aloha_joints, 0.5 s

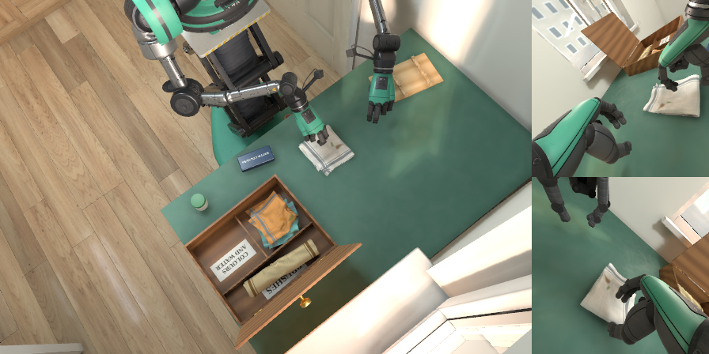R joints 24 11 -53 99 -6 -81 54, 447 26 848, 1 0 -100, 100 1 1, 44, tips 15 18 124, 24 77 125, 6 77 126, -10 40 66, -21 39 59. L joints 28 52 -37 96 76 -39 -27, 527 196 904, 19 -17 -97, -69 68 -25, 30, tips 15 -24 125, 24 -69 125, 6 -69 125, -10 -40 66, -21 -39 60. Torso joints 337. Base. Camera 960 -348 2203, -34 11 -93, 58 81 -12
[0.482, 0.905, -0.653, 1.683, 1.322, -0.687, -0.470, 0.31, 0.015, -0.024, 0.125, 0.024, -0.069, 0.125, 0.006, -0.069, 0.125, -0.010, -0.040, 0.066, -0.021, -0.039, 0.060, 0.425, 0.187, -0.928, 1.724, -0.106, -1.412, 0.945, 0.46, 0.015, 0.018, 0.124, 0.024, 0.077, 0.125, 0.006, 0.077, 0.126, -0.010, 0.040, 0.066, -0.021, 0.039, 0.059, 0.337, 0.000, 0.000, 0.000]

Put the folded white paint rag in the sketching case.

[0.482, 0.905, -0.653, 1.683, 1.323, -0.687, -0.470, 0.31, 0.015, -0.024, 0.125, 0.024, -0.069, 0.125, 0.006, -0.069, 0.125, -0.010, -0.040, 0.066, -0.021, -0.039, 0.059, 0.412, 0.180, -0.937, 1.663, -0.126, -1.348, 0.962, 0.50, 0.015, 0.015, 0.124, 0.024, 0.079, 0.125, 0.006, 0.079, 0.126, -0.010, 0.040, 0.066, -0.021, 0.039, 0.059, 0.337, 0.000, 0.000, 0.000]
